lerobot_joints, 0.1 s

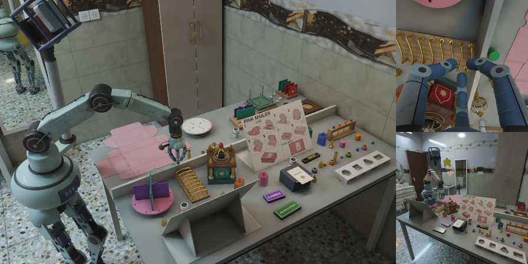R joints -31 51 65 -4 61 -88, 543 321 147, -1 -2 -100, -50 86 -2, 18, tips 0 -18 147, 15 8 147, -14 8 146. Torso joints 308. Base. Camera 1266 -909 1271, -36 75 -56, 91 41 -4
{"j1.pos": -30.6, "j2.pos": 50.6, "j3.pos": 64.9, "j4.pos": -4.1, "j5.pos": 61.1, "j6.pos": -87.7, "grip.pos": 13, "thumb_x.pos": 0.0, "thumb_y.pos": -17.5, "thumb_z.pos": 146.9, "index_x.pos": 14.6, "index_y.pos": 8.2, "index_z.pos": 146.9, "middle_x.pos": -14.4, "middle_y.pos": 8.2, "middle_z.pos": 146.1, "t1.pos": 308.1, "forward.pos": 0.0, "left.pos": 0.0, "turn_left.pos": 0.0}

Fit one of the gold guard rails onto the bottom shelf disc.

{"j1.pos": -31.3, "j2.pos": 54.4, "j3.pos": 59.4, "j4.pos": -3.7, "j5.pos": 62.5, "j6.pos": -99.5, "grip.pos": 13, "thumb_x.pos": 0.0, "thumb_y.pos": -17.5, "thumb_z.pos": 147.0, "index_x.pos": 14.6, "index_y.pos": 8.1, "index_z.pos": 147.0, "middle_x.pos": -14.3, "middle_y.pos": 8.1, "middle_z.pos": 146.2, "t1.pos": 308.1, "forward.pos": -0.3, "left.pos": 0.0, "turn_left.pos": 0.0}
